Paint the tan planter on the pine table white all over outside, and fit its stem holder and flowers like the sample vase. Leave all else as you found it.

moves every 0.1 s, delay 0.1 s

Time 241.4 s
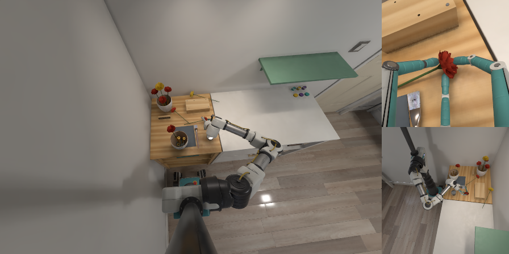C565 R530755383493574567570551451030t500480699i520511699m482510699e617690300

hold
hold
hold
hold
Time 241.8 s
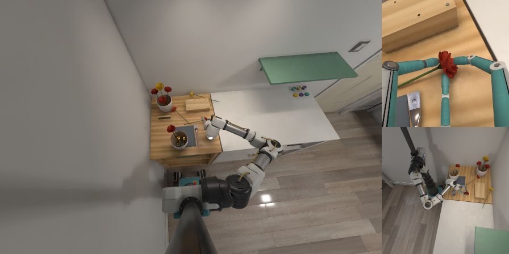C565 R530755383493574567570551451030t500480699i520511699m482510699e617690300

hold
hold
R499491497
R500482495500501501500
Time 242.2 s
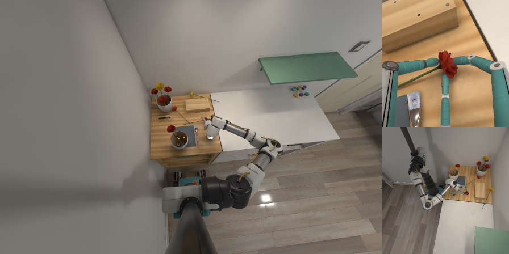C565 R530755383493574567570551451030t500480699i520511699m482510699e617690300

R501474491499504508500
R502472487496508516500
R501475483494512525500
R500479481492515530500
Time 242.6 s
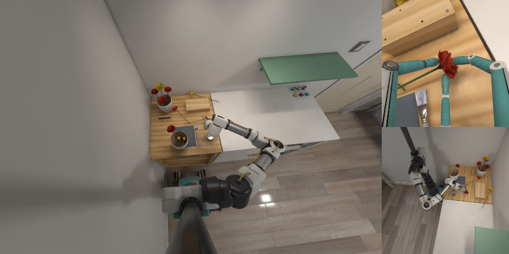C565 R531748380490574567564556447030t500480699i520511699m482511699e620687298

R497483480490516532500i493496498
R495485481488517533500i492496498
R491486481486516533500
R489486480485516532500t500503499i492495497m504500499
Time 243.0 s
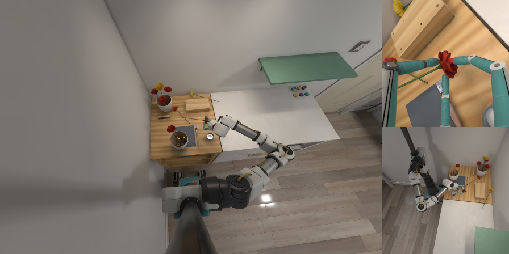C565 R529742374475575561529566431029t500480699i520511699m482511699e626684289

R486485480484516531500e513489481
R484483479482516530500m504499499
R483480480480516530500
R482478479479515529500
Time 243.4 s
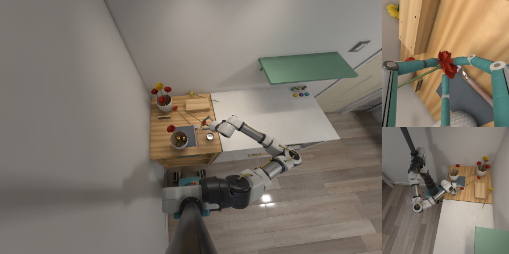C565 R524737367458573554491555417029t500480699i519511698m482511699e630681283

R481476480478515528500m505499499
R480474480477514527500t500504499i492494498
R480470481475514526500
R481467481474514525500i492495498
